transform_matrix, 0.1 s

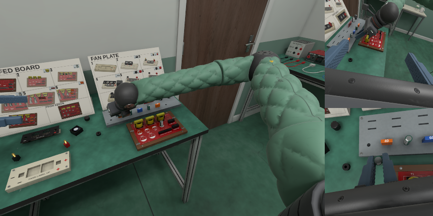R 745 -116 92, 62 10 -78, 16 -99 0, 15. L 634 162 280, 6 -96 -27, -100 -7 4, 110. Base. Camera 140 -37 545, 72 -36 -59, -45 -90 0
right matrix: 0.769 0.157 0.620 0.745 0.121 -0.988 0.100 -0.116 0.628 -0.002 -0.779 0.092; gripper: 0.015
left matrix: 0.060 -0.997 0.056 0.634 -0.263 -0.070 -0.962 0.162 0.963 0.043 -0.267 0.280; gripper: 0.110
base: 0.000 0.000 0.000

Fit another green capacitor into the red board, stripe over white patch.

right matrix: 0.778 0.061 0.626 0.702 0.047 -0.998 0.040 -0.146 0.627 -0.001 -0.779 0.089; gripper: 0.000
left matrix: 0.060 -0.997 0.056 0.634 -0.264 -0.070 -0.962 0.162 0.963 0.043 -0.267 0.280
